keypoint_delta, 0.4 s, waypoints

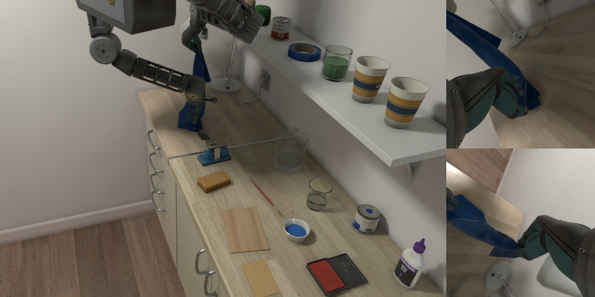R -74 657 1682, 41 80 45, -91 38 16, 0, tips 14 39 125, 21 51 126, 3 49 126, -12 47 122. L -70 887 1484, -13 99 0, -8 -1 -100, 26, tips 15 -28 124, 21 -68 125, 4 -68 125, -13 -69 122. Base. Camera 958, 3 57 82, 100 -6 0

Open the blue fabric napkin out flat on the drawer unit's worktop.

R500500500t502515495i500492497m501495498r500501500 L512508513507500490494500499t500502500i500501501m500500500r500500500
